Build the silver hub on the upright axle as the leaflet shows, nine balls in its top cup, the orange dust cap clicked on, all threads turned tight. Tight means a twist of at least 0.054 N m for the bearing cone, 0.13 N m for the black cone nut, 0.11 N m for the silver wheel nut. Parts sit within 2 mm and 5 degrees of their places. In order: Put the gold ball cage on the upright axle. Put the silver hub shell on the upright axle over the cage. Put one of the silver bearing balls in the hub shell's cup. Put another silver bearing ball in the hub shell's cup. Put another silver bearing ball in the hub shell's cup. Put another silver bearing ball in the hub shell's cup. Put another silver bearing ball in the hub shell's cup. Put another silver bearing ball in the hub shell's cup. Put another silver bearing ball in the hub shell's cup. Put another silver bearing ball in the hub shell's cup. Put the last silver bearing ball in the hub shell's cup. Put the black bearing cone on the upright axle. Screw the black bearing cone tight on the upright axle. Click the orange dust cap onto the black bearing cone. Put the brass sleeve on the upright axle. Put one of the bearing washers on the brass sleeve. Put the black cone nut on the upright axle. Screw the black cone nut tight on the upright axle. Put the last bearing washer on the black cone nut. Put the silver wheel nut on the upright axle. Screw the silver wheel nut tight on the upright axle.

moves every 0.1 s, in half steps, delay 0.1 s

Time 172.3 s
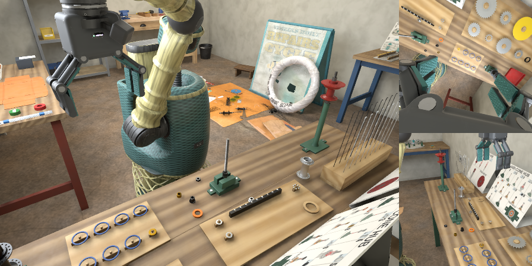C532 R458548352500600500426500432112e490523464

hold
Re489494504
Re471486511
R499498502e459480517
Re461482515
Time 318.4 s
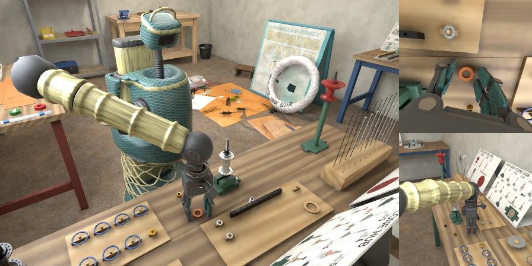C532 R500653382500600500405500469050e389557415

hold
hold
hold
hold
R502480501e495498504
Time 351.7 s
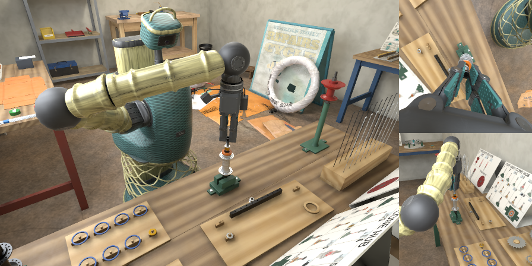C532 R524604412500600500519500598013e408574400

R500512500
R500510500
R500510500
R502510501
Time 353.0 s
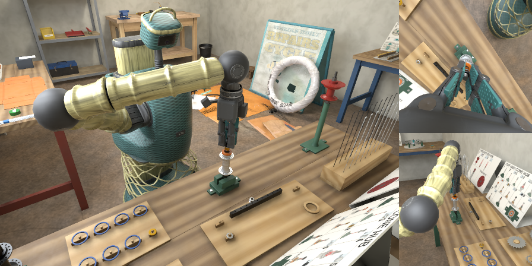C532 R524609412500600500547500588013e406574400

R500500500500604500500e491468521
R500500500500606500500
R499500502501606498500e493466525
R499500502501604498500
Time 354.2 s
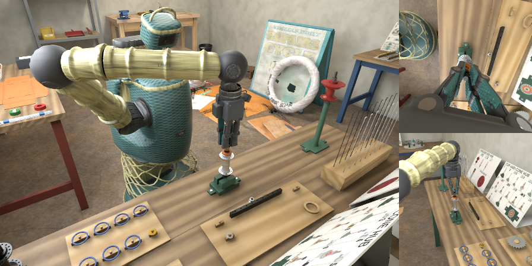C532 R523609412501600500529500404013e402550419

R498500503502606501500
R498500503502604501500e512452553
R499500504502606501500
R499500504502606501500e519452563
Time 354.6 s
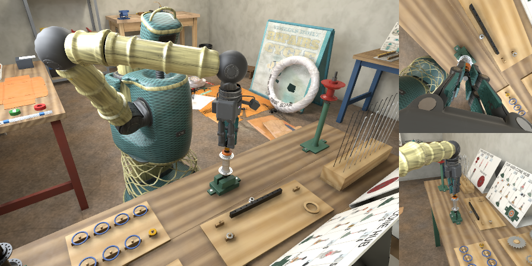C532 R523609412501600500453500412013e403540430

R499500504502604501500
R499500504502604501500e526454568
R499500504502604501500
R499502504502606501500e535454578
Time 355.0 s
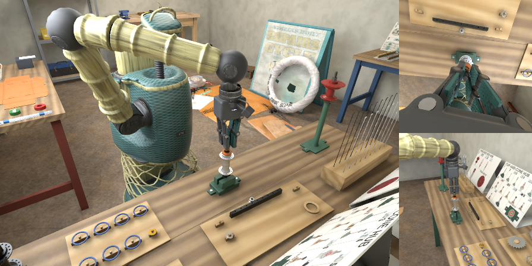C532 R523609412501600499404501471013e408530443

R499502504502606501500
R499502504502604501500e545462583
R502502504502604501500
R502502504502604501500e555470586
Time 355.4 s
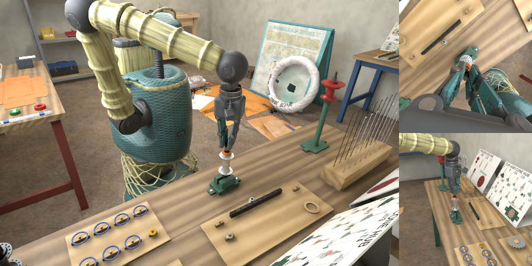C532 R523609412500600500412500547013e416521460

R502502504500604500500
R502502504500596500510e559480581
R502502504499562502500
R502502504500524503500
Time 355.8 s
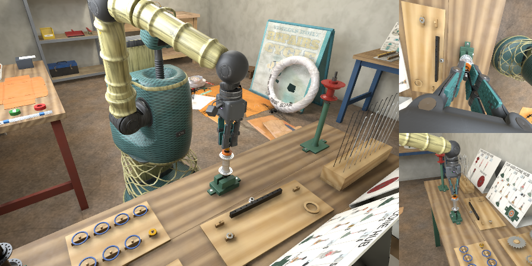C532 R523609412500600500461500592013e427516478

hold
hold
hold
R499500502498452499500
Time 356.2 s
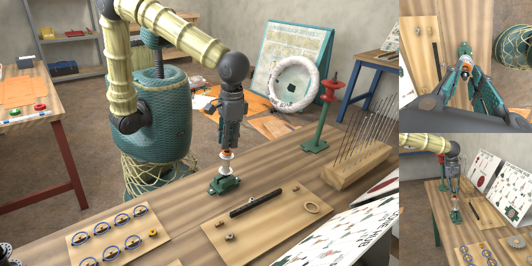C532 R523609412499600500479500598023e430515481

R499500502500408500500e439516422
R497500498500390500500
R500500497500388500500e440532405
R500498503499388502500
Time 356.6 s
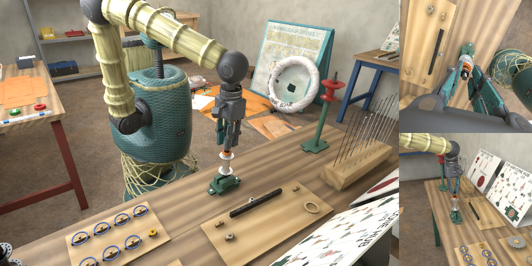C532 R523609412500600500432500573023e421518468

R500498500500388500500e449542409
R500500500500390500500
R500500500500390500500e461548414
R499500502499390502500
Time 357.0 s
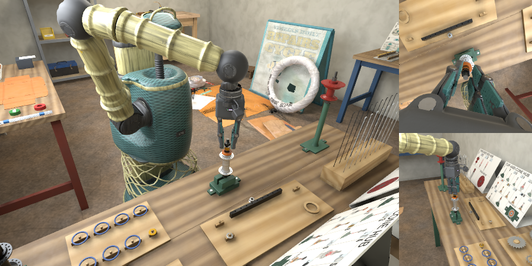C532 R523609412500600499400500498023e410526449

R500500500499390502500e475552425
R500500500499388502500
R500500500500388500500e483554431
R500500500500390500500
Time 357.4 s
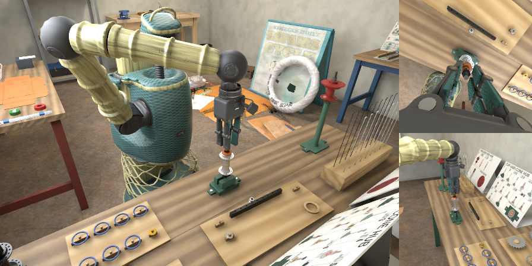C532 R523609413500600499427500432023e404537433

R500500500499390502500e491552443
R500500500499390502500
R500500500499390502500e498550450
R500500500499390502500
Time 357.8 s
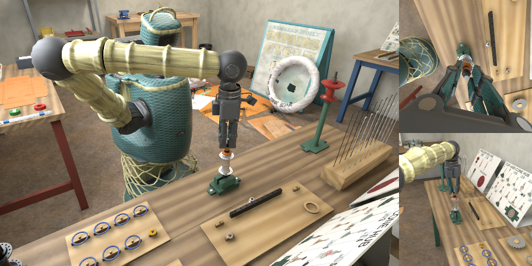C532 R523609412501600500511500401023e402548421

R503502500499390502500e503546457
R502500501499390502500
R502500501499388502500e505544464
R502500501500388500500
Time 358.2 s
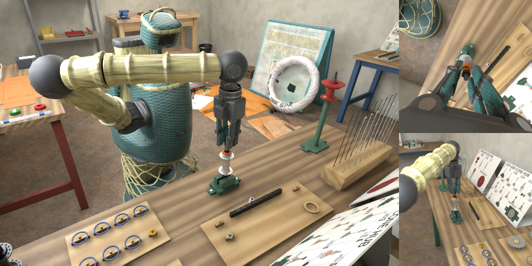C532 R523609412500600500580500440023e402558412

R503502500500390503500
R500500500499390502500e511538470
R502500501499388502500
R500502500500388500500e509540472
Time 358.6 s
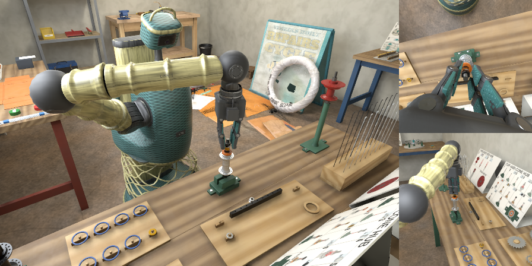C532 R523609412500600500598500519023e404566405

R502500501500396500484
R502500501499436502500
R502500501499486502500
R500500500500544500500e497490508
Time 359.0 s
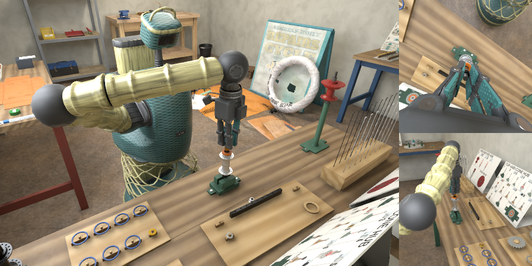C532 R523609412500600501566500576013e406572401

R499500502501586498500
R499500502501606498500e490468523
R499500502501612498500
R499500502502614501500e492462527
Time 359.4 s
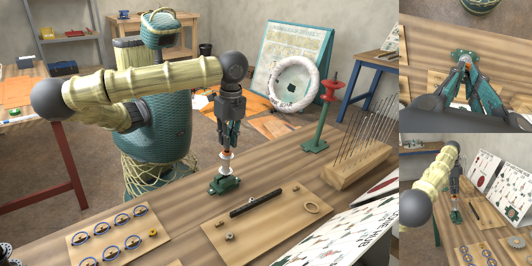C532 R523609412500600500593500536013e404568404

R499500502502614501500
R499500502503612500500e494460531
R499500502501610498500
R499500502500612500500e496458538
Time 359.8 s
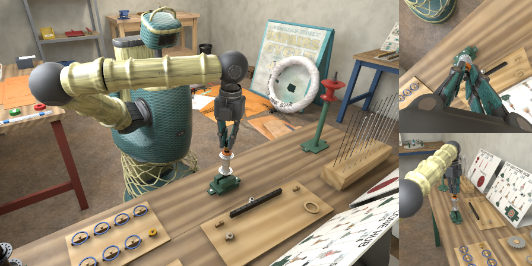C532 R523609412500600501594500465013e403560410

R498500503502612501500
R498500503502612501500e500456543
R498500503502612501500
R498500503502614501500e505450549
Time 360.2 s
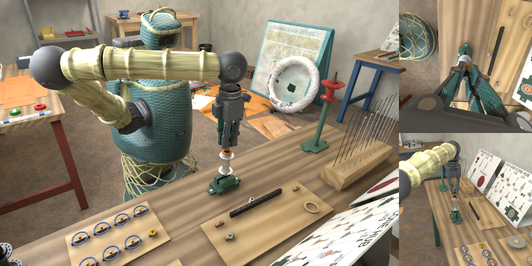C532 R523609412501600500528500404013e402551418

R498500503502614501500
R498500503502612501500e511450557
R498500503502612501500
R499500504502612501500e517448566
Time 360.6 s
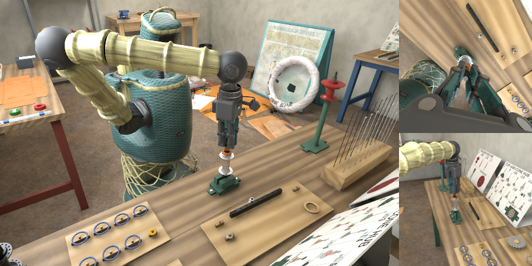C532 R523609412501600500447500415013e404540430

R499502504500610500500
R499502504500612500500e527450576
R499502504502612501500
R499502504503612500500e539454584
